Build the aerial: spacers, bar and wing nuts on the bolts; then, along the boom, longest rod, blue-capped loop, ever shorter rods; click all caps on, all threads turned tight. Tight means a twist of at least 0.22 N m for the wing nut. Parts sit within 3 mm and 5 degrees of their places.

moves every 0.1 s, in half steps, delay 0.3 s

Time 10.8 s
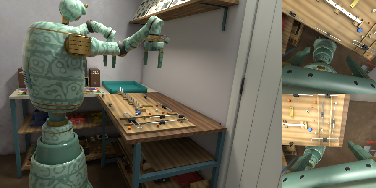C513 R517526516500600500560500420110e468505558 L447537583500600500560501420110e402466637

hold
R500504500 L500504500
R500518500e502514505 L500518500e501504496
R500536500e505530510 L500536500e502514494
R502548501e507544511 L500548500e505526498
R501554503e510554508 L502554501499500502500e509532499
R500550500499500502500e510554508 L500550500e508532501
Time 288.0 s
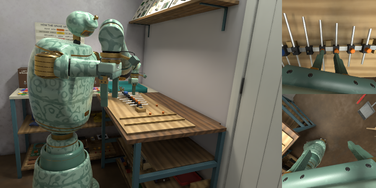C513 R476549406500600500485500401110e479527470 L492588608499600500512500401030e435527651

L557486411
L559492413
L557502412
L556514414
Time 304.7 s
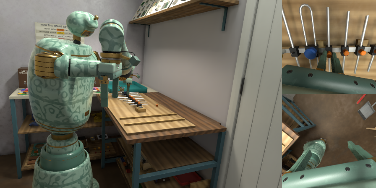C513 R476549406500600500485500401110e479527470 L478595638499600499512500401015e407541650

L498510499
L498512499
L498516499
L498518499
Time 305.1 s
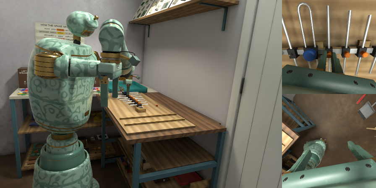C513 R476549406500600500485500401110e479527470 L478597638499600500512500401015e407541650

L500500500500500500500
hold
hold
hold
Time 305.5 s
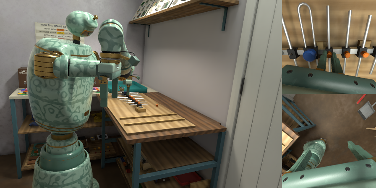C513 R476549405500600500486500401110e479528470 L478597638500600500512500401015e407541650

hold
hold
L498500499499500502510
hold
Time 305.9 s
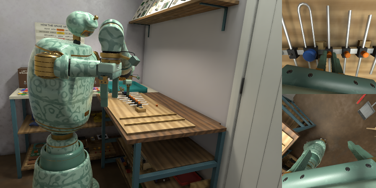C513 R476549406500600500485500401110e479527470 L478597638500600500512500401015e407541650

hold
hold
L500492500
L501476498
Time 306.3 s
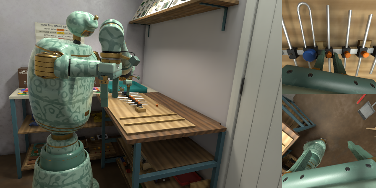C513 R476549406500600500485500401110e479527470 L478598638499600500512500401025e407540650

L512462492500500500505
L535456481
L561460470500500500500e571472510
L581472460e591468507
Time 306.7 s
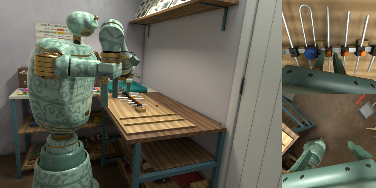C513 R476549406500600500485500401110e479527470 L478594638499600500512500401025e407540651

L592480456e601462500
L592484454
L594484454499500497500
L593488452
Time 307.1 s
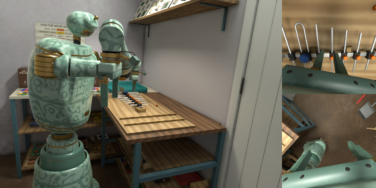C513 R476549406500600500485500401110e479528470 L490587632499600500512500401030e421533652

L593492452
L595502453
L592516456
L587530458
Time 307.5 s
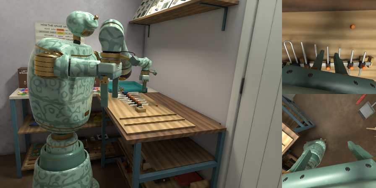C513 R476549406500600500485500401110e479528470 L510584622499600500513500401030e444523649

L576538463
L561542470499502497500e561508452
L545540478e545508461
L533532487
